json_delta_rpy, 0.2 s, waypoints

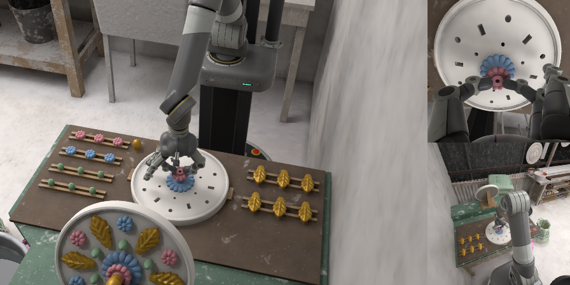R 528 -77 853, 0 0 -100, 8 -100 0, 17, tips 0 -23 158, 30 98 175, 0 17 160, -30 102 174. Camera 1484 138 1959, -70 -8 -70, -16 99 4

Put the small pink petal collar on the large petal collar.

{"arm": {"position": {"x": -0.2, "y": 0.1, "z": -10.9}, "grip": 0.02, "thumb": {"thumb_x": 0.0, "thumb_y": 6.9, "thumb_z": -3.3}, "index": {"index_x": 0.0, "index_y": -0.1, "index_z": 0.1}, "middle": {"middle_x": 0.0, "middle_y": -10.8, "middle_z": -5.3}, "ring": {"ring_x": 0.0, "ring_y": 6.0, "ring_z": -4.3}}}
